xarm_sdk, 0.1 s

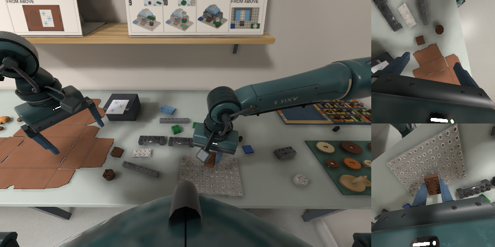R 346 -78 57, 0 0 -100, 26 96 0, 30. L 360 291 152, 0 0 -100, -78 62 0, 110. Base. Head 0 46. Camera 110 0 453, 70 0 -72, 0 -100 0
right.set_servo_cartesian([346.5, -78.1, 56.9, -179.9, 0.0, 164.7])
right.set_gripper_position(234)
left.set_servo_cartesian([360.2, 290.6, 152.4, -180.0, -0.1, -128.6])
left.set_gripper_position(850)
base.move(0.0, 0.0, 0.0)
head.move(0.0, 45.8)

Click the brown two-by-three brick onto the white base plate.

right.set_servo_cartesian([331.6, -67.1, 50.9, -179.8, -0.5, 174.2])
right.set_gripper_position(3)
left.set_servo_cartesian([360.3, 290.7, 152.3, -180.0, -0.1, -128.6])
base.move(-0.1, 0.1, 0.0)
